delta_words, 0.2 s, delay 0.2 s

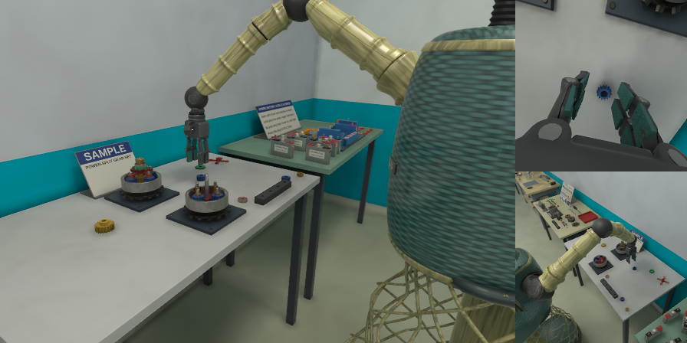R -222 376 1224, 0 100 0, -82 0 57, 48. Base. Camera 483, 1 33 94, 100 -3 0

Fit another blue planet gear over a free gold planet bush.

R left 5 down 33 away 28 tipaway 1 cw 4 B500500500
